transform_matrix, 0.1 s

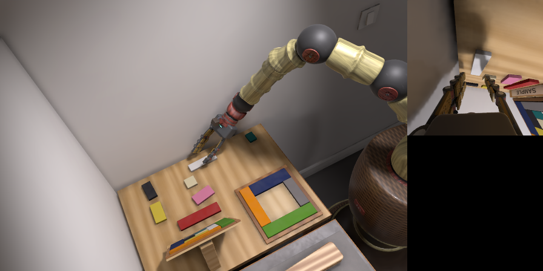R 679 -406 58, 76 16 -63, -32 93 -15, 50. Base. Camera 760 414 1239, -8 -61 -79, -94 31 -14
matrix: -0.565 -0.323 0.759 0.679 -0.318 0.934 0.160 -0.406 -0.761 -0.151 -0.631 0.058; gripper: 0.050
base: 0.000 0.000 0.000

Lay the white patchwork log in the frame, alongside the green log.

matrix: -0.562 -0.318 0.764 0.679 -0.317 0.935 0.157 -0.405 -0.764 -0.154 -0.626 0.056
